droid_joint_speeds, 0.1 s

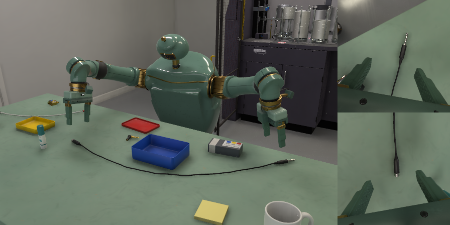R joints 137 16 -98 47 -115 111 -89, 761 -171 915, 22 3 -98, 97 -10 21, 80. L joints 144 54 -106 49 149 -150 5, 600 567 913, -14 14 -98, 73 68 0, 80. Torso joints 67. Camera 1623 710 1387, -82 -44 -36, -46 88 -3

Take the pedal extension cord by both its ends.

[-0.12, -0.54, -0.05, -1.28, -0.01, -0.04, -0.09, 0.27, -0.26, -0.48, 0.34, -1.12, -0.50, 0.04, -0.99, 0.27, 0.000]
